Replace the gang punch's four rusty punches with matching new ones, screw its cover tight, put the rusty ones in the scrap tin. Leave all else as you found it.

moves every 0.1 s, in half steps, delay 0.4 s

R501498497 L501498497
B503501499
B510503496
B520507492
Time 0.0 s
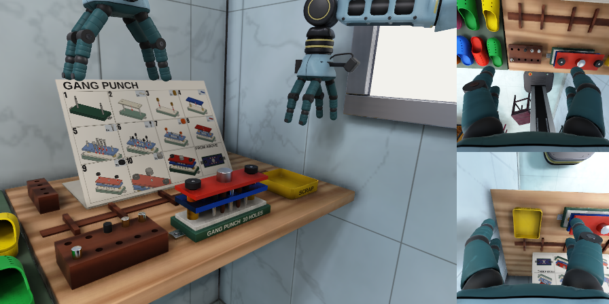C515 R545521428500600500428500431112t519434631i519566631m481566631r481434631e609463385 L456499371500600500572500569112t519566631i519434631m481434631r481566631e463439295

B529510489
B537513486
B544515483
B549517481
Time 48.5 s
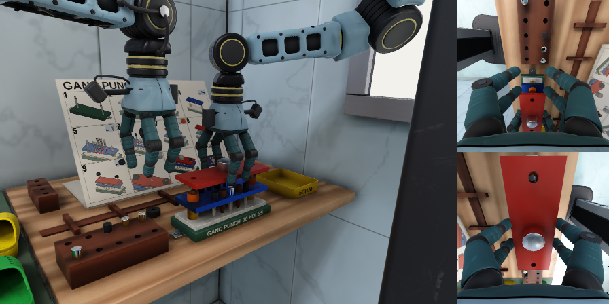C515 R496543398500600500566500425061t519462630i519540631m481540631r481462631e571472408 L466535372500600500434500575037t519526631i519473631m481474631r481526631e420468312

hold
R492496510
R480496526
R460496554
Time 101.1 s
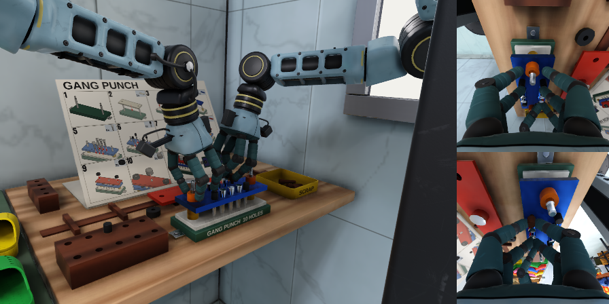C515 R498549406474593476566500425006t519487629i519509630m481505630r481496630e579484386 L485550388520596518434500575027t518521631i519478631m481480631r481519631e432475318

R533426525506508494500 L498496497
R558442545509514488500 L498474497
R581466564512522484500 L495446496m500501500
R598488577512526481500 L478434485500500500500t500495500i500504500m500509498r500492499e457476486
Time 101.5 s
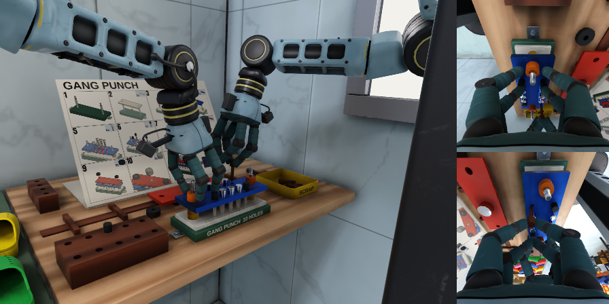C515 R498538407473594477566500425006t519487629i519509630m481505630r481496630e581483387 L485550388520596518434500575027t518521631i519478631m481476631r481523631e432475318

R606500582513528479500 L447448464502500496500m500511498r500489498e438472457
R608502585515528478500 L416470447506500494500m500510498r500489498e426468430
R607502584514528476500 L397488435505500493500t500499500i500501501m500505499r500494499
R605508585514528476500e531472510 L391498432507500491500t500494498i500508498m500510497r500489497
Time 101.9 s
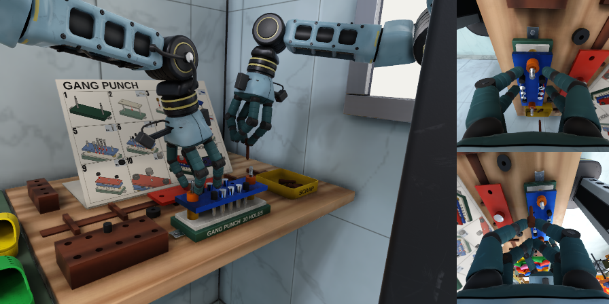C515 R509531417478596485557500418006t519487629i519509630m481505630r481496630e589479389 L483544388519597517434500575026t518521631i519479631m481472633r481529633e429473318

R604518583511528475500e522478510 L388504431505500493500t501500500i500502501m500503500r500497500
R594542573510526478500e509490507 L398520437506500494500t500501500i500501500
R572574555506520483500e492504502 L413542447504500495500
R546590536505512488500e482516497 L440558461r500501500
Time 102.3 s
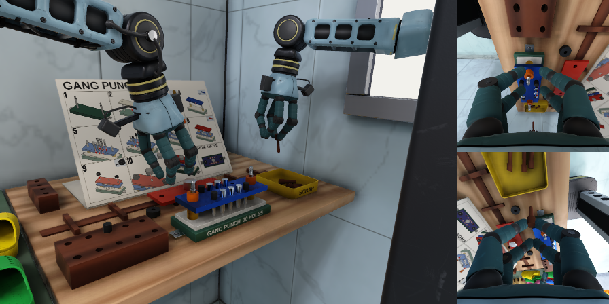C515 R525532429487599494546500411006t519487629i519509630m481505630r481496630e595475391 L471541380522595520434500575019t518517631i519482631m481481631r481519632e420470309

R523584516 L465558476
R509558504 L484544488502500499500
R503532498
L501510497
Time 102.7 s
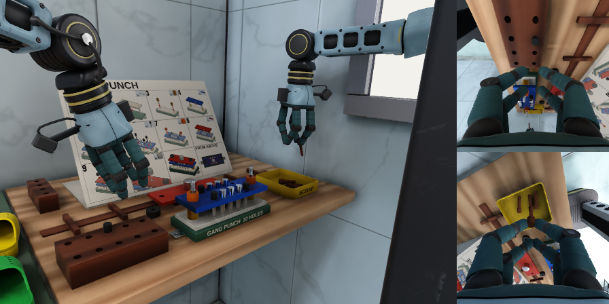C515 R540542442499600499532499405006t519487629i519509630m481505630r481496630e597473391 L454546370526594523434500575017t518517631i519484631m481483631r481516631e412464293

Rt500518491i500468479m500472480r500528480
Rt500513495i500475486m500479488r500520487
R499500498t500509497i500480490m500484491r500516491
hold
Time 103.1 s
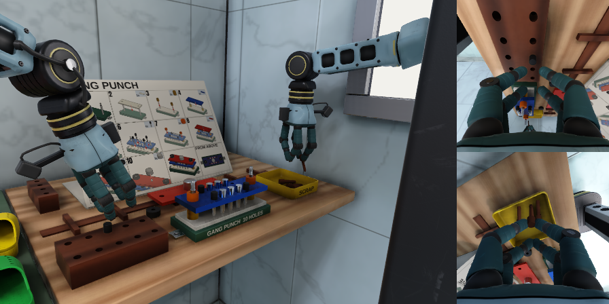C515 R541549442500600500532500405006t519487629i519509630m481505630r481496630e595475391 L452551369527594523434500575017t518517631i519484631m481483631r481516631e413465292

hold
hold
L502500499
R500500500
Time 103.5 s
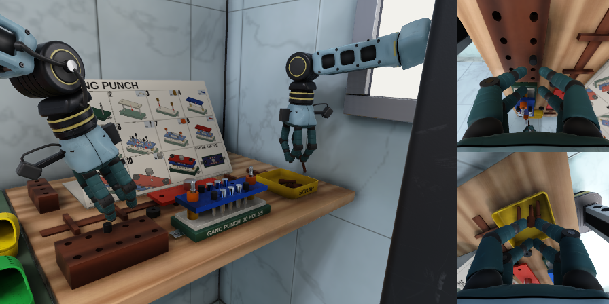C515 R541549442500600500532500405007t519485630i519509630m481505630r481495630e595475391 L452551369526594523434500575017t518517631i519484631m481483631r481516631e413465292

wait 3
R501498497
R501500497i500482491m500485492r500515492
R501512497t500509497i500484492m500487493r500514493 L501506497
R501530497t500508497i500485493m500488494r500512494 L501514497
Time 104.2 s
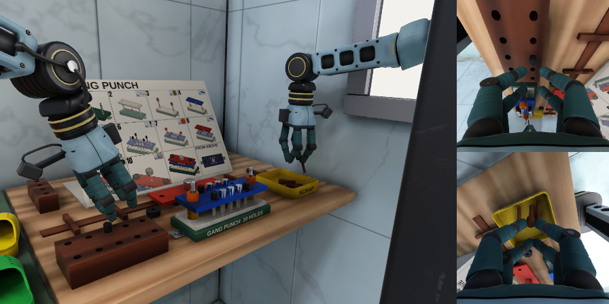C515 R541549443500600500532500405007t519485630i519509630m481506630r481495630e595475391 L452552369526594523434500575017t518517631i519484631m481483631r481516631e413465293

R501546497i500486493m500489494 L501524497
R498556497t500507498i500486494m500489495r500511495 L500526500
R487552494t500509497i500484493m500487494r500513493 L500526500
R478544490t500511496i500482491m500484492r500515492 L501522497
R472532488t500513495i500480489m500482490r500517490 L501516497
R474526487t500510496i500484492m500486492r500514492 Lt500495500i500505500m500505500r500495500
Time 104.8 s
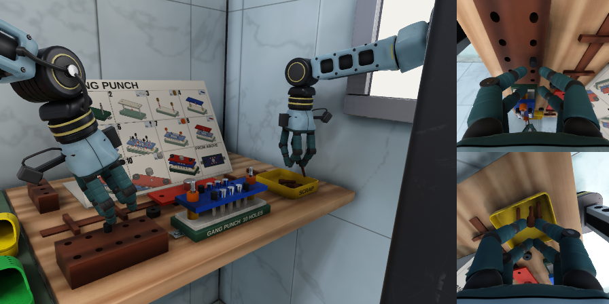C515 R541555443500600500532500405008t519485630i519509630m481506630r481495630e592477391 L452554369526594523434500575017t518517631i519484631m481483631r481516631e414467293

R483520491t500503499i500495498m500495498r500505498 L501502497
R490512494t500499500i500502500m500501500r500499500 L501500497t501500500m500505500r500495500
R496506498t500497500i500504500m500504500r500497500 Lt500501500i500505500m500505500r500495500
Rt500497500r500497500 Li500505500m500505500r500495500
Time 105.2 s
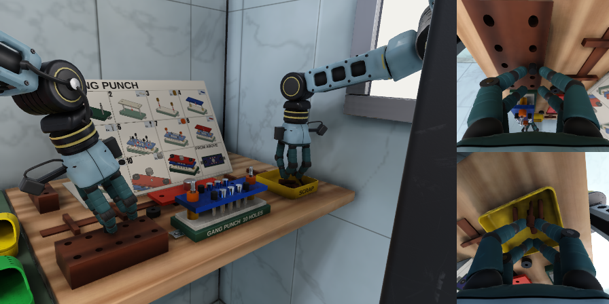C515 R538562441500600500532500405007t519485631i519508630m481506630r481495630e587479390 L452557369527594523434500575017t518517631i519484631m481483631r481516631e415468294

Ri500502500 L501500497i500505500m500505500r500495500
Ri500504500m500504500r500496500 Li500501500m500505500r500495500
Rt500503500m500506500r500493500 Lt500495498i500505498m500504498r500496498
Rr500494500 Lt500489495i500514493m500513493r500488493
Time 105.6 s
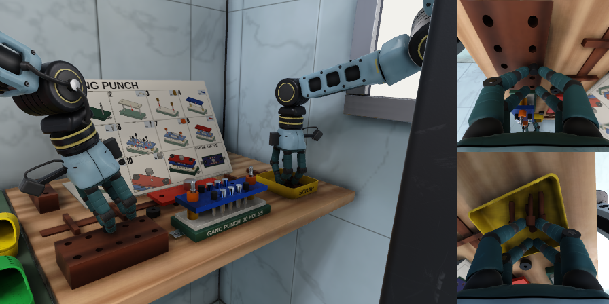C515 R536564441500600500532500405012t519483631i519511631m481508630r481493630e586480390 L452557369526594523434500575012t519516631i519488631m481489631r481510631e415468294

Lt500483493i500523488m500521488r500480488
Lt500483493i500525486m500523486r500478486
Lt500487495i500521489m500518489r500482490
Lt500493497i500514493m500511494r500489494
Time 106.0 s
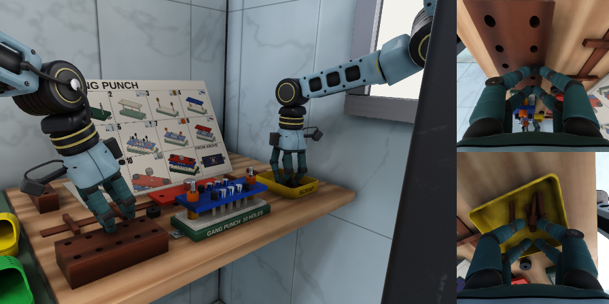C515 R536564441500600500532500405016t519482631i519515630m481513630r481488630e586480390 L452557369526594523434500575010t518516631i519490631m481493631r481507631e415468294

Lt500495498i500512495m500508496r500492496
L499498498
L499486498
R501498497 L500472500
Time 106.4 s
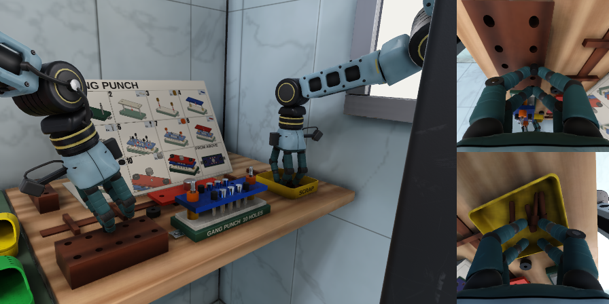C515 R536564441500600500532500405015t519484631i519515630m481515630r481485630e586480390 L452557369526594523434500575007t518514630i519490631m481495630r481505630e415468294

R501486497 L502454499
R501470497 L502442499
R501450497 L501430497t500492497i500514493m500512494r500489494
R501432497i500501500m500501500r500499500 L503418501t500490497i500517492m500514493r500486493
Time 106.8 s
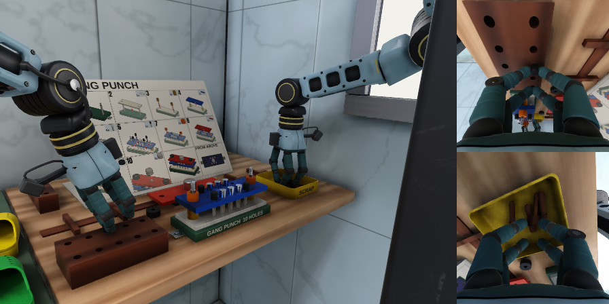C515 R536564441500600500532500405015t519484631i519515630m481515630r481485630e586480390 L452557369526594523434500575008t518515630i519490631m481494630r481506630e414467293

R498410497t500499501m500501501e529482502 L512406509500496500500t500488496i500519490m500516491r500484491
R494396490499500503500e532482502 L529400522500490500500t500487495i500521489m500519490r500482490
R477400469496500509500e529486495 L556420548500482500500t500485494i500523487m500521488r500480488
R459416445494500517500r500499501e524494486 L582450568499474498500t500485493i500524486m500522487r500479487
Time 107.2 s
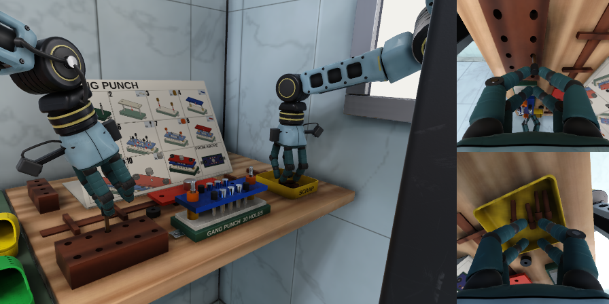C515 R536559441500600500532500405015t519484631i519515630m481515630r481485630e589478391 L452547369526594524434500575008t518515630i519491631m481494630r481506630e411463291

R442444425491500524500 L598476584500468500500m500521487
R435466417490500527500 L604490590500464500500e561546601
R443482427491500524500 L606496591500462500500e574544603
R459490445494500517500 L606498591502462499500e583538602
